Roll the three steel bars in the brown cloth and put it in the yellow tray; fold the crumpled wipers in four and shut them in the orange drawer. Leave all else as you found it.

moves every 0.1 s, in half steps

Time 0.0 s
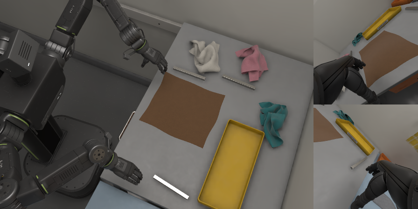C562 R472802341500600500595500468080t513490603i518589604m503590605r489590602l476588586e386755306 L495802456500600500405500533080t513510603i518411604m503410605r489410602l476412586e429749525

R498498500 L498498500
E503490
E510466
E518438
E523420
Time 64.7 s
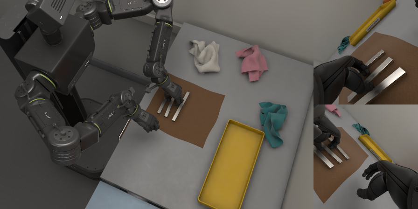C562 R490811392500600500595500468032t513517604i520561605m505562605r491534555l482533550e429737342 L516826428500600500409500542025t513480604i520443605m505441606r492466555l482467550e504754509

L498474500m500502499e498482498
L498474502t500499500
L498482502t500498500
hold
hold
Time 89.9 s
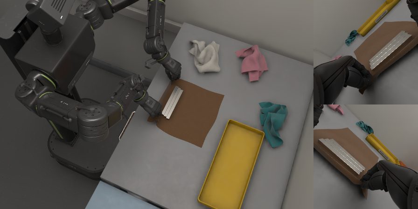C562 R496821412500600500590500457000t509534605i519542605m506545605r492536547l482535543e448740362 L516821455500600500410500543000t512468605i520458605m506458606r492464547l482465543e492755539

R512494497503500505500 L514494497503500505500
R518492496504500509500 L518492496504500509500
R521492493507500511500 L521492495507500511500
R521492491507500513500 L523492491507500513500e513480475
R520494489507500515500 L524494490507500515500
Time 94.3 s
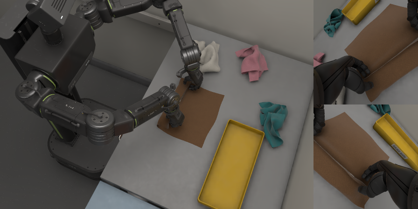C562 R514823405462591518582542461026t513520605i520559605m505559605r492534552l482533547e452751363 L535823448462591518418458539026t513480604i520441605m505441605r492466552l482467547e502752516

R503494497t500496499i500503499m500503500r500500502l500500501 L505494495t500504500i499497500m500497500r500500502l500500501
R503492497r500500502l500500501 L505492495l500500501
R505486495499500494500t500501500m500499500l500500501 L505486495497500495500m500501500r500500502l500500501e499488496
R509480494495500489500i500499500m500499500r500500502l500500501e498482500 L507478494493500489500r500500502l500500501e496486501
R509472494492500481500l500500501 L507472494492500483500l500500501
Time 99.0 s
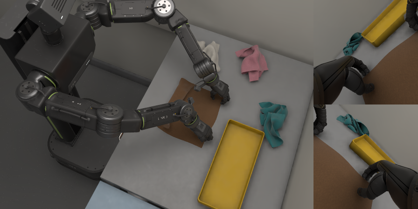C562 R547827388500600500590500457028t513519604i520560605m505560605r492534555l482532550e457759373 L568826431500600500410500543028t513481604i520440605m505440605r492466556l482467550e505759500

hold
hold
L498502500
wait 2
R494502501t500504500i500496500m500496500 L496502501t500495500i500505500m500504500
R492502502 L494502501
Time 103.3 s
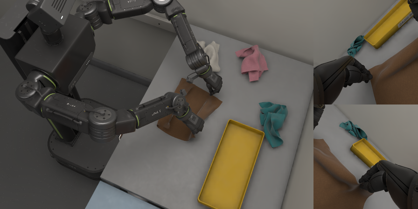C562 R538816392500600499590500457000t512532605i521540605m506541606r492536547l482535543e453751366 L559816435500600500410500543000t513459604i521460605m505461605r492465548l482466544e504752510

R472466511 L474466510r500501506l501502505
R477472509 L477472509t498503500m499498501r500501505l501501504
L485482505t498500499i501501500m499499500
Lr500500499l500499500
Lt499500499l500499499
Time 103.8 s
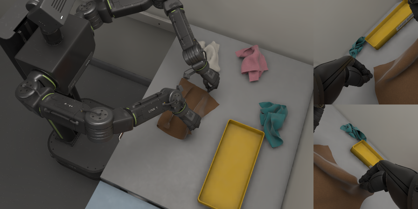C562 R535812394500600499590500457000t512532605i521540605m506541606r492536547l482535543e451748364 L556812436500600500410500543000t513459602i522459605m504460604r492466554l482467548e503749513

Lm500499501l500500498
Lt499501500l500500499
R496498499 Lr500500499
Lt499501500i500499500m499499501
L499502496500504500500t499506501i501495502m500494502r500500501
L500506492500510500500t499517502i502486503m499485503l500500501
L503514485500516500500t499524501i502480502m499478502r500500504l500500502
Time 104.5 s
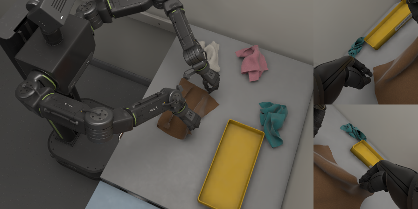C562 R535812393500600500590500457000t512532605i521540605m506541606r492536547l482535543e451747364 L556813436500600500411500546004t512468603i523451607m503452607r492466552l482466547e503750513

L506518480500522500500t499521501i501483501m500482501r500501502
L507522478500528498500t500512500i500489499m501489499r500500502
L507524476500530498500i498495498m502496499r500500501l500500501
L507524476500530498500t500501500i497499499
L507524476500530498500i498500499
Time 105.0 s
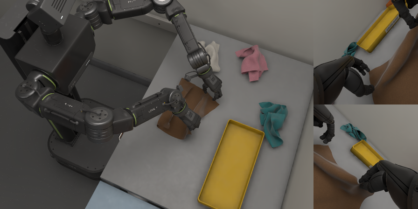C562 R535812393500600500590500457000t512532605i521540605m506541606r492536547l482535543e451747364 L558817431500600500421500561034t512484604i521438606m505437606r492466555l482467549e504753510

L507524476500530500500i499500500
L505524478500528500500t501499501m500501500l501501501
L504524483500522500500i499500500
L501522487m501501499
L500522492
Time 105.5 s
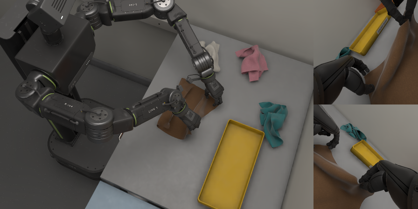C562 R535812393500600500590500457000t512532605i521540605m506541606r492536547l482535543e451747364 L559822428500600500431500573032t513483605i520438606m505439605r492466555l482467550e505758506

L497522497
L498520498e502510489
L496516499e502504489
L496514501
L496512501
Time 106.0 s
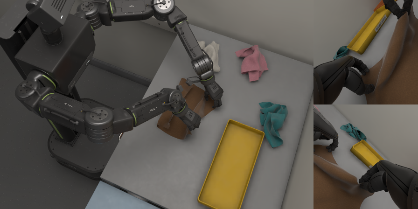C562 R535812393500600500590500457000t512532605i521540605m506541606r492536547l482535543e451747364 L559826427500600500432500573032t513483605i520438606m506439605r492466555l482467550e505759505

L498508500
L498506500
hold
hold
L496504501t500497500i500504500m500502501
L495504503t500495500i500506500m500505500
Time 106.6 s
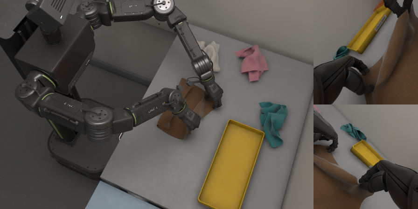C562 R535812393500600500590500457000t512532605i521540605m506541606r492536547l482535543e451747364 L559827427500600500432500573031t513483605i520439606m506439605r492466555l482467550e505760505

L493504504t500495500
L491504506t500495500i500506500m500505500
Lt500495500i500506500m500505500
L493504506t500495500i500506500m500505500
L493504506t500495500i500507500m500505500
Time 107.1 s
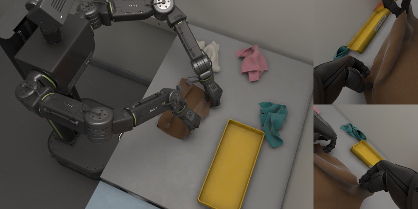C562 R535812393500600500590500457000t512532605i521540605m506541606r492536547l482535543e451747364 L559827428500600499432500573016t513476605i520447606m506447605r492466555l482467550e505760506

L491504506t500495500i500506500m500505500
L491504506t500495500i500507500m500505500
L491504506t500494500i500507500m500505500
L493504506t500494500i500507499m500505500
L493504506t500494500i500507498m500505500
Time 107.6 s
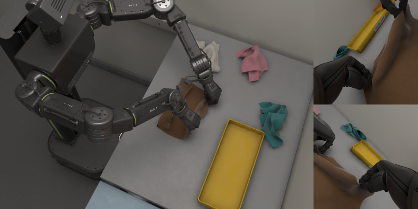C562 R535812393500600500590500457000t512532605i521540605m506541606r492536547l482535543e451747364 L558827429500600500432500573001t513469605i521456606m506454605r492466555l482467550e505759507

Lt500493500m500506500
Li499503499m500506500
Lt501494498i498503499m499503499
L497506503t502481494i496508497m498508496r500500499l500500499
Lt503470487i494514494m498513492r500500497l500500498
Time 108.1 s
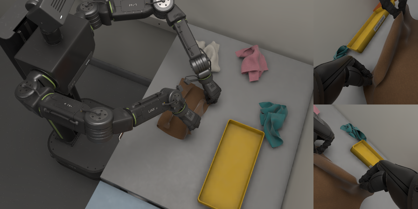C562 R535812393500600500590500457000t512532605i521540605m506541606r492536547l482535543e451747364 L557827429500600500432500573000t512469606i521458605m505456606r492466555l482467550e505759508

Lt505464482i493516492m498516490
Ll501500498
Lt505464482i493514493r500500498l501500498
Lr500500498
Lr500500498l500500498
Lt505464482i493515492r500500498l500500498
Lr500500498
Lr500500498l500499498
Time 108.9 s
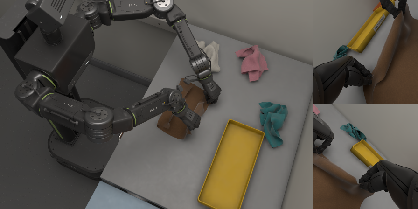C562 R535812393500600500590500457000t512532605i521540605m506541606r492536547l482535543e452747364 L557827429500600500432500573000t512468606i521459605m506456606r492467549l482467544e505759508

Lr500499498
L496502501
L496500501l500499499
L497494503r500499499
L495486503
L495478505l500499499
L495472505r499499499
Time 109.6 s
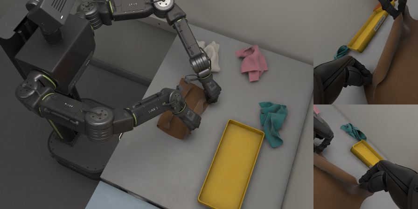C562 R535812393500600500590500457000t512532605i521540605m506541606r492536547l482535543e451747364 L557825430500600500432500573000t512468606i521459605m506456606r492465548l482465543e504758509

L494472508500496500500
L494472510500492500500
R498498500 L495470513500482500500
L493468514500474500500
R496496501 L494468518500468500500e495472507
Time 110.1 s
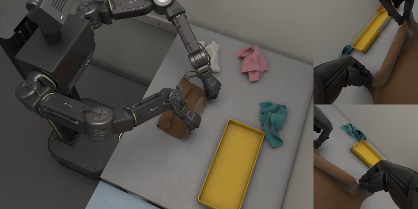C562 R535812394500600500590500457000t512532605i521540605m506541606r492536547l482535543e452747364 L557820432500600500426500568000t512468606i521459605m506456606r491464547l482465543e504755511

L492466520500466500500
R494494499 L490466521500464500500
R492492502 L490466521500464500500
R488490503 L486466520502470500500
R485486505 L482466518502476500500
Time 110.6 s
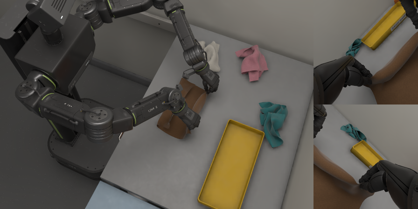C562 R534811394500600500590500457000t512532605i521540605m506541606r492536547l482535543e451747364 L555814436500600499414500551000t512468606i521459605m506456606r491464547l482465543e503750514

R479482507 L478464519
R476478510e491478496 L475466518
R470474511 L471466519
R468474513 L469468517
R470474513 L473472516
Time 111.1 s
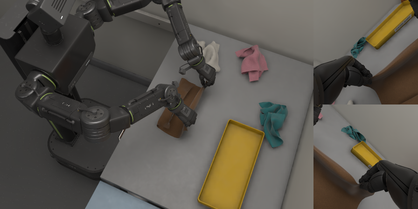C562 R530807396500600499590500457000t512532605i521540605m506541606r492536547l482535543e449742362 L551808440500600500410500543000t512468606i521459605m506456606r491464547l482465543e501747519

R476480510 L478476511
R483486506 L485484507
R490492502
hold
hold
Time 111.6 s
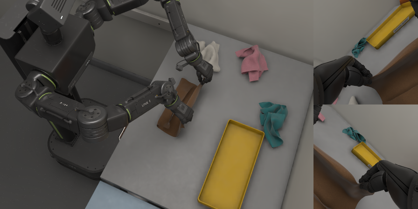C562 R527805397500600500590500457000t512532605i521540605m506541606r492536547l482535543e448740361 L548805441500600500410500543000t512468606i521459605m506456606r491464547l482465543e499746521

hold
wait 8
R490496502 L491496504
R481492506 L481492508
R470486513 L471488515e490490521
R459482517 L462484521
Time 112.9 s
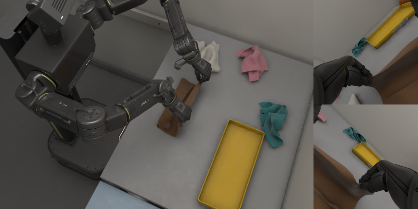C562 R525804398500600500590500457000t512532605i521540605m506541606r492536547l482535543e447739361 L546804443500600500410500543000t512468606i521459605m506456606r491464547l482465543e499746523

R453478521 L456482524
R451480521 L454480525
R450482522 L452484525
R450484522e487478495 L452486525
R448486522e487476497 L450488526
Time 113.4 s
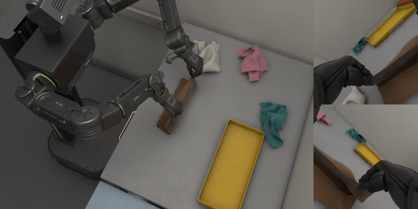C562 R516800403500600499590499457000t512532605i521540605m506541606r492536547l482535543e445736359 L537801448500600500410500543000t512468606i521459605m506456606r491464547l482465543e495744530

R448488522e486468503 L450492526
R448492522e488464509 L452494525
R448496522e488466509 L452498523
R449502520e491476506 L454504523
R449508520e495486503 L454510523
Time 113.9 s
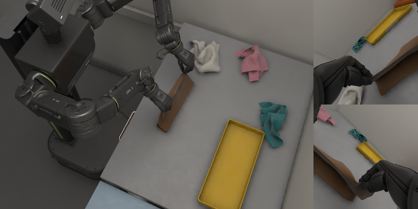C562 R506799408500600500590500457000t512532605i521540605m506541606r492536547l482535543e442729360 L528800453500600500410500543000t512468606i521459605m506456606r491464547l482465543e492745536

R451514519e498492502 L455516520
R453520519e500488510 L455520520
R453526519e500480518 L455526520
R455530518e502484520 L457530520
R455530518e506492517 L457532520
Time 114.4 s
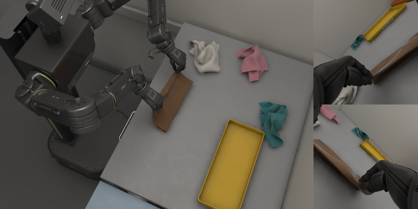C562 R497804412500600500590500457000t512532605i521540605m506541606r492536547l482535543e442726362 L520805457500600500410500543000t512468606i521459605m506456606r491464547l482465543e489748541

R457532518e510506510 L459534517
R460534515e512510510 L463536517
R462538515e516518509 L464538514
R466542514e517518511 L469540515
R468544511e519522510 L470542513
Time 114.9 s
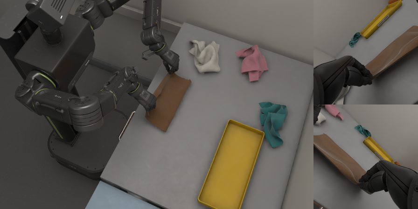C562 R490811415500600499590500457000t512532605i521540605m506541606r492536547l482535543e444728365 L513812460500600500410500543000t512468606i521459605m506456606r491464547l482465543e488751544

R470546511e519524510 L474542512
R472548511e521528510 L476544512
R474548510e521530512 L476546510
R474548510e521532512 L476546510
R477540509e519528510 L479540509
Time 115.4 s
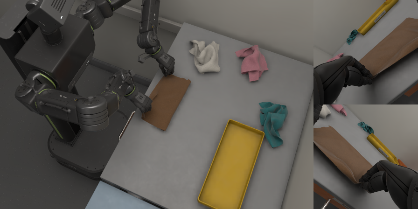C562 R486821417500600500590500457000t512532605i521540605m506541606r492536547l482535543e448733367 L509821462500600500410500543000t512468606i521459605m506456606r491464547l482465543e487755545

R481532506e514522507 L483530508
R486520503 L489518505
hold
L496504501500500500500
hold
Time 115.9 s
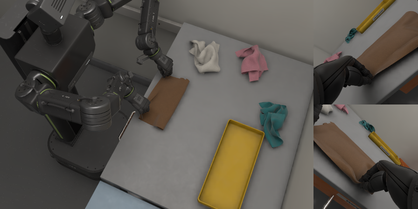C562 R484824418500600499590500457000t512532605i521540605m506541606r492536547l482535543e450736368 L508824463500600500410500543000t512467606i521459605m506456606r491464547l482465543e487757545

hold
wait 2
Rt503523490i496493497m499492494r500500501l500500501 Lt504476489i496508496m498509494r500500501l500500501
Rt501503497i499507500m500507498r500499503l501499505 Lt502497497i499494500m499495498r500501505l501502504
R496498499t500489499i500517500m500518499r500499505l500499504 Lt501512499i500484500m500486499l500501505
Rt499485500i499514499m499518500r500499504l501498506 Lt501515499i499484500m502484500r500501507l501502506
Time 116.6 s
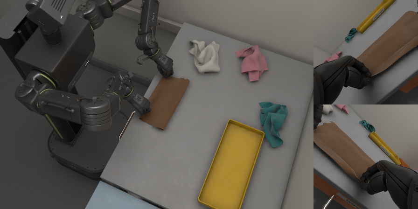C562 R484824418500600499590500457008t513530604i521550605m506551605r492535551l482534547e450736368 L508824463500600500410500543008t513470604i521450605m505448605r491465551l482466547e487757546

Rt499484500i499515499m498515500 Lt500517500i499484500m501487501
Rt500493500i499507500m499505500r500500502l500499502 L498498498t500508500i499493500m500495500r500501503
Rt500498500i500503500l500500501 Lt500502500i500498500l500500501
Rr500500502
Ri500499500
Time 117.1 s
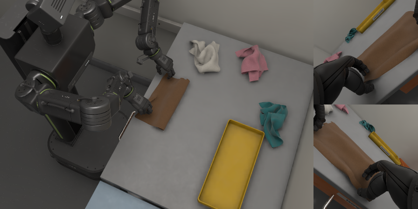C562 R484824418500600500590500457029t513518604i520560605m505560605r492534554l482533550e450736368 L508824463500600500410500543029t512482604i520440605m505440605r491466555l482467550e487757546

R496498501 L496498499
R494498501r500500501
L496496499
R494496501r500499501
R494494501 L498494500
R496486501 L500486500
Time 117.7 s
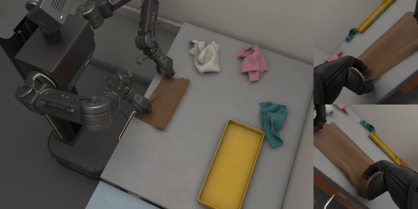C562 R483824418500600500590500457029t513519604i520560605m505560605r492534555l482533550e450736368 L507824463500600500410500543029t512481604i520440605m505440605r491466555l482467550e487757546

R498478498 L500476500
R500470498 L502468500
R499466496 L502464498
R502464498 L502464498
R502464498 L502464500
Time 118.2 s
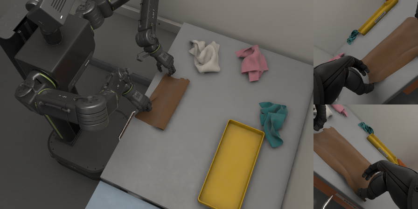C562 R483818418500600500590500457028t513519604i520560605m505560605r492533556l482533550e448732367 L508818463500600500410500543029t512481604i520440605m505440605r491466555l482467550e486756547

R502470498e489480496 L502470500
R500476498e489480498 L502474500
R500484498
hold
hold
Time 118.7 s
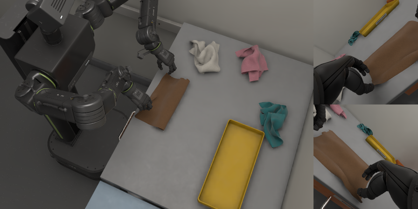C562 R484814418500600499590500457028t513519604i520560605m505560605r492533556l482533550e446729367 L509814463500600500410500543029t512481604i520440605m505440605r491466555l482467550e485754547

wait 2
R505500503502500500500t500494500i500506500m500506500 L505494503
R515500505t500489500i500512500m500512500 L514490507500502500500
R529500510t500484500i500517500m500516500 L529484512500504500500e487494515
R540500514503500497500t500483500i500517500m500517500 L540480515500506500500e485496516
R549502518 L548478520500508500500e482494518
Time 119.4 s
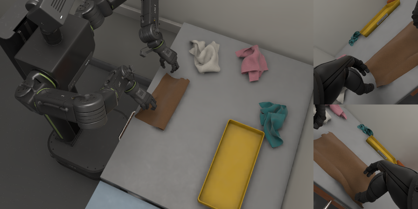C562 R488814419500600500590500457059t512504605i520576605m505576605r492533556l482533550e447730368 L512812464500600500411500545029t512481604i520440605m505440605r491466555l482467550e484754549

R553502519503500497500m500506500 L552476521500508498500
R553502519503500497500 L552474523500508498500
R553502519503500497500 L552472523500508498500
R553502517503500497500 L552472523500508500500
R553502519503500497500 L552474523500506500500
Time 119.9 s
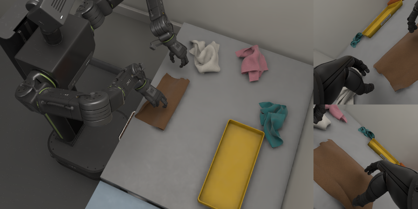C562 R499815423501600503590500457072t512497605i520581605m505581605r492533556l482533550e451733371 L523808469500600500413500550029t512481604i520440605m505440605r491466555l482467550e480754552

R553502519503500497500 L554474523500506500500
R553502519505500497500e518518527 L554474521500508498500
R553502519 L554472521500508498500
R553500517 L550474522500508498500
R544500515503500497500 L543478519
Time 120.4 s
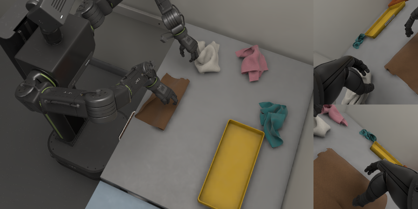C562 R510816427502600505590500457072t512497605i520581605m505581605r492533556l482533550e454737376 L534803473500600500416500554029t512481604i520440605m505440605r491466555l482467550e480753553

R533500511 L532482515500504500500
R520500506 L518488508
hold
L502496500
R498498500
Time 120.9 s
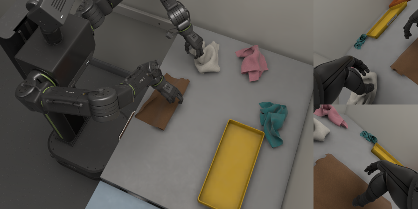C562 R515816428503600506590500457072t512497605i520581605m505581605r492533556l482533550e455739378 L539801475499600500417500556029t512481604i520440605m505440605r491466555l482467550e480753553

hold
hold
R498504498
R500510498e506520499
R503520497498500500500e507530496
R507526496496500501500e513542501
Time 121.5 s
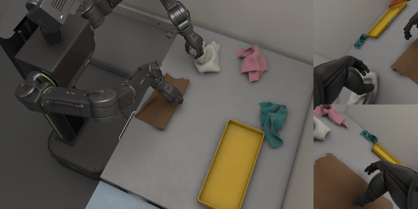C562 R515818428503600506590500457072t512497605i520581605m505581605r492533556l482533550e456741378 L539801475500600500417500556029t512481604i520440605m505440605r491466555l482467550e480753553

R509530496494500501500e513544503
R508532498e511542502
R504528499e508538500
R502522500e505536495
R500516498
